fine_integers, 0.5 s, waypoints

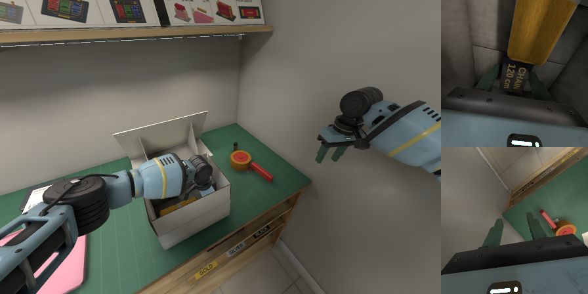R 529 -400 244, 3 0 -100, -8 100 0, 50. L 530 25 22, 4 -9 -100, 90 43 -1, 65. Base. Camera 135 -5 626, 78 -4 -62, -6 -100 0
52945,-39952,24415,-1190,31076,-51,4995,53041,2516,2207,16338,25871,-882,6460,0,0,0

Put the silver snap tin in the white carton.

52926,-39929,24442,-1125,31061,-65,4995,53053,2506,4909,16467,25851,-917,6931,-1,8,2
